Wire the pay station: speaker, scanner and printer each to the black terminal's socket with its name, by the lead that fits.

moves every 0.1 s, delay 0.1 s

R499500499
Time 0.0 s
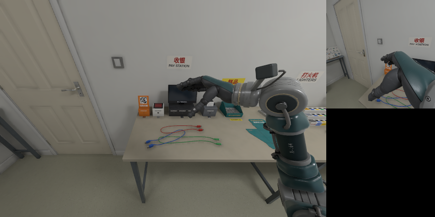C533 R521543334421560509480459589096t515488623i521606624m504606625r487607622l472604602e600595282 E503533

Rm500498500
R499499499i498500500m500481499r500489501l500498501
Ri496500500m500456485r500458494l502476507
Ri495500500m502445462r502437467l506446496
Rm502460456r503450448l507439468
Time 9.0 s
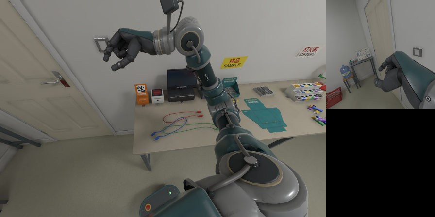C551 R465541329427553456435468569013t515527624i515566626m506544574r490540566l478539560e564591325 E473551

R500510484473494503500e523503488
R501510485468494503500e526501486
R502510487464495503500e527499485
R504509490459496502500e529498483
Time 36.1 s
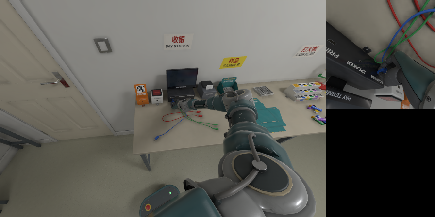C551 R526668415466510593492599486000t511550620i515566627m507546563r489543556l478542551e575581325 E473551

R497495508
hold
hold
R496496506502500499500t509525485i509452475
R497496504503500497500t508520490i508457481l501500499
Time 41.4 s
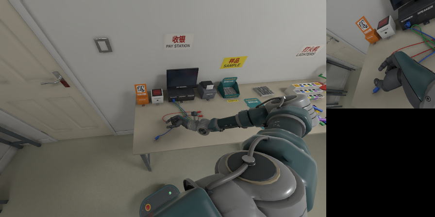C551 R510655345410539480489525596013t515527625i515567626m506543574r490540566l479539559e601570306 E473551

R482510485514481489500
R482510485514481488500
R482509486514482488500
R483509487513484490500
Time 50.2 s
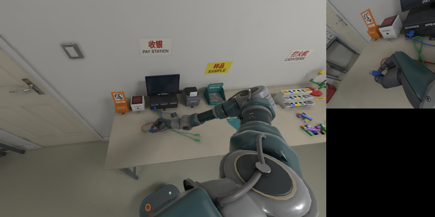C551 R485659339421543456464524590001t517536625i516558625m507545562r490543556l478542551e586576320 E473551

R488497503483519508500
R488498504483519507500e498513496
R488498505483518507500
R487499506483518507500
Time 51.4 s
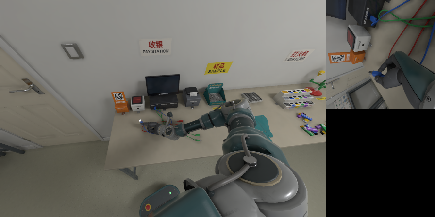C551 R469658350402498520510583555001t516536624i516558625m507545562r490543556l478542551e576591320 E473551

R485506510483518508500
R485507511483518507500
R485507512483518507500e477507506
R484507512483518507500
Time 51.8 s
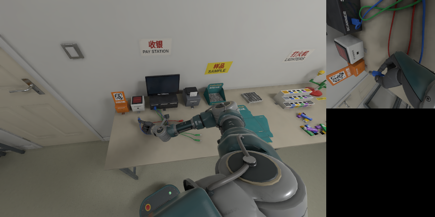C551 R463661356411496546511595530001t516536624i516558625m507545562r490543556l478542551e568595321 E473551

R484507512483518507500
R486506511485516507500
R488506509487514506500
R492504507491510504500
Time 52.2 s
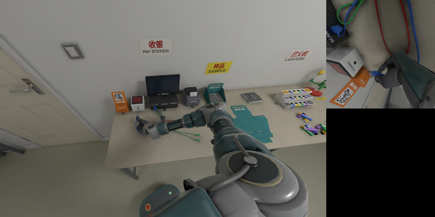C551 R457665363426501568505600503001t516536624i516558625m507545562r490543556l478542551e558598323 E473551

R494502504494506502500
hold
hold
R500500499500500500500
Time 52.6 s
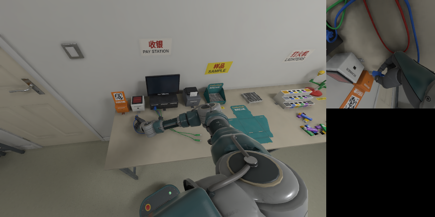C551 R455666365434506575501600493001t516536624i516558625m507545562r490543556l478542551e554599324 E473551

hold
hold
R500500503t500509497i501491497
R500501508i501492498m500500501
R499502517500500499500t500508498l501500501
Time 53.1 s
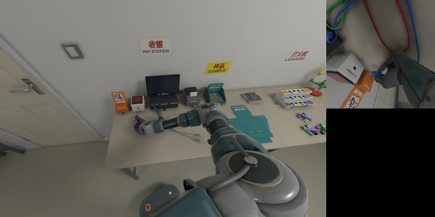C551 R455666366434506575501600493001t516536624i516558625m507545562r490543556l478542551e554599324 E473551

R499504524m500499501
R499505527499500499500m500499501r500500501
R499505526499499499500
R499504519m500500501
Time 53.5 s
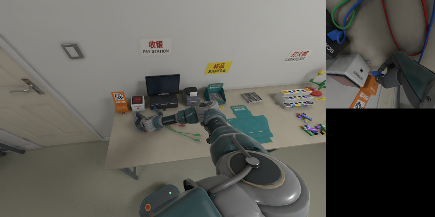C551 R455668376434507575502600492001t515536625i516559626m507545564r490543557l478542551e551598325 E473551

R499502512500500499500
hold
R500499500
hold
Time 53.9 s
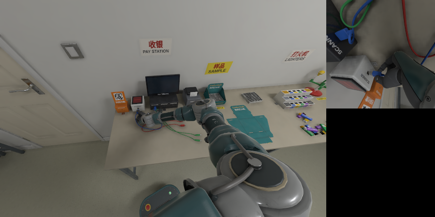C551 R454670382434508574503600492001t515536625i516559626m507545564r490543557l479542552e548597326 E473551

hold
R500499502499500500500
R500499504497500500500
R499499503
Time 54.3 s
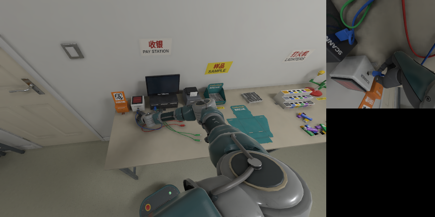C551 R455670382434508574503600491001t515536625i516559626m507545564r490543557l479542552e548596327 E473551

R498500501
R497501500
R496500500
R497500500
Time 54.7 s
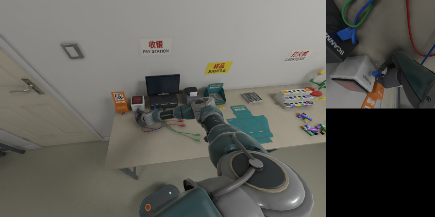C551 R454670384434510574503599489001t515536625i516559626m507545564r490543557l479542552e547595327 E473551

R497499500
R497499500
R496499500
R498499501
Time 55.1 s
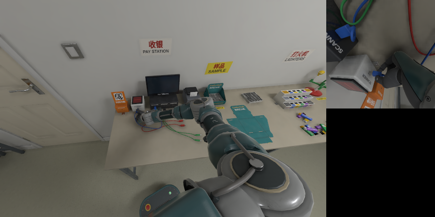C551 R453670384434510574503599489001t515536625i516559626m507545564r490543557l479542552e546595328 E473551

R501499502
R504499502
R506499502t501509497i502490497l500499501
R508499503500501500500t502510497i502489497m500500499l500499500
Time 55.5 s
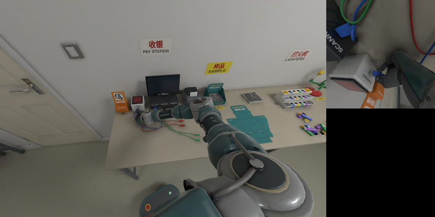C551 R453670385433510574502599489001t514536624i516559626m507545564r490543557l479542552e546595328 E473551

R508499503t502512497i502487496r499500499l500500499
R505499503499501500500t502513496i502486495
R501499503499500501500t503515495i503484494
Ri503483494m500501499
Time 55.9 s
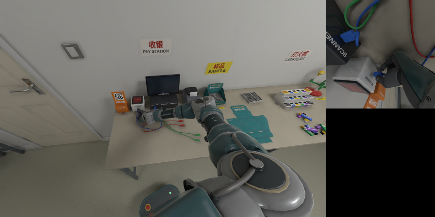C551 R455670385434510574502599488000t513537624i516559626m507545564r490543557l478541551e547594328 E473551

Rt504515495
hold
hold
R500499501t503513496i502485495
R500499500500502500500t503511496i502486495
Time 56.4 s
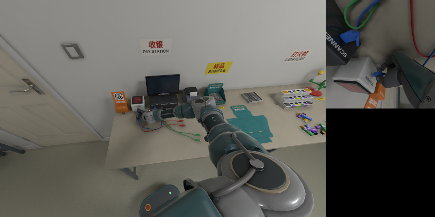C551 R455670386434510574501599487000t513537624i516559626m507546563r490543556l478541551e547594328 E473551

R499499500501507499500t503510497i502487496r500501499
R498498499502513499500i502488496
R497498499502517499500t503509497i502489496
R496498499502518499500t503509498
